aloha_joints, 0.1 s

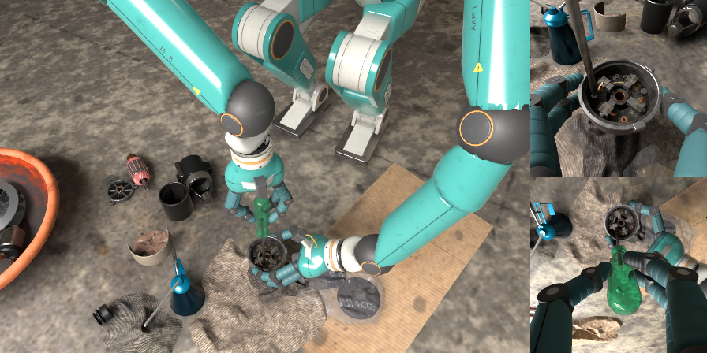R joints 136 19 -117 80 95 -50 -49, 519 92 266, 0 3 -100, -75 66 2, 13, tips 0 -15 145, 12 12 145, -12 18 146. L joints 83 43 -107 55 -138 -38 -78, 499 90 80, 21 -84 -50, -97 -23 -1, 72, tips 0 46 145, 12 -43 146, -12 -43 146. Torso joints 18. Camera 828 325 846, -51 -36 -78, -54 84 -4
[1.455, 0.759, -1.861, 0.965, -2.414, -0.663, -1.369, 0.57, 0.000, 0.046, 0.145, 0.012, -0.043, 0.146, -0.012, -0.043, 0.146, 2.381, 0.325, -2.047, 1.395, 1.661, -0.870, -0.849, 0.10, 0.000, -0.015, 0.145, 0.012, 0.012, 0.145, -0.012, 0.018, 0.146, 0.018]

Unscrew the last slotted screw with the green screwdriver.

[1.487, 0.748, -1.911, 0.934, -2.456, -0.697, -1.329, 0.46, 0.000, 0.012, 0.138, 0.012, -0.014, 0.142, -0.012, -0.015, 0.141, 2.357, 0.325, -2.022, 1.368, 1.661, -0.898, -1.338, 0.00, 0.000, 0.013, 0.130, 0.012, -0.007, 0.136, -0.012, -0.010, 0.133, 0.019]
